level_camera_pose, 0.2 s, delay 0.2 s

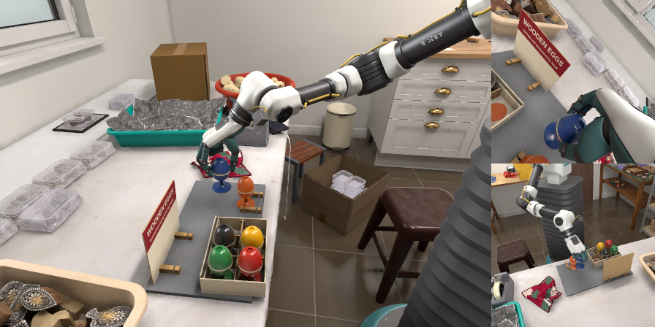R -73 410 650, -1 100 0, -98 -1 -17, 40, tips 15 18 124, 24 74 125, 7 73 125, -10 41 57, -22 41 52. Base. Camera 546, -1 52 85, 100 2 0
R482603413499600500402499483040t500500500i500500500m500500500r500500500l500500500 B500500500

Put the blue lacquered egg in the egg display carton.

R496603391500600500402500482025t501514498i499494499m500493498r500501499
